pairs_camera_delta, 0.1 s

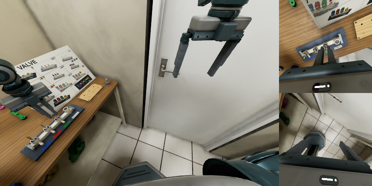R 204 -76 351, 0 69 72, 100 -4 4, 128. L -455 111 484, 0 70 72, 57 -59 57, 15. Base. Camera 514, 0 -70 -72

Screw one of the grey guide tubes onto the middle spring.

R: position x=+0 y=+0 z=+0 | L: position x=-1 y=-3 z=-4 | base forward=+0 left=+0 turn_left=+0.0
